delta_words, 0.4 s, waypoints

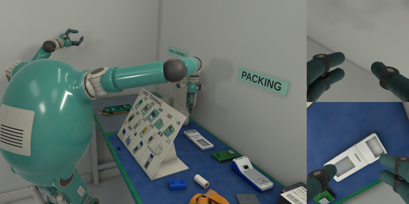R 212 470 1181, 0 100 1, 11 -1 99, 53, tips 0 -36 146, 12 35 147, -12 35 147. L -496 168 1665, 54 -23 81, -59 -79 17, 33, tips 0 26 146, 12 -24 147, -12 -25 147. Base. Camera 659, 1 35 94, 100 -4 0

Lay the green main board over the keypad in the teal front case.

R right 106 down 27 near 103 ccw 15 open 1t500500500i500500500m500501500 L right 0 close 1t500500500i500500500m500500500 B500500500
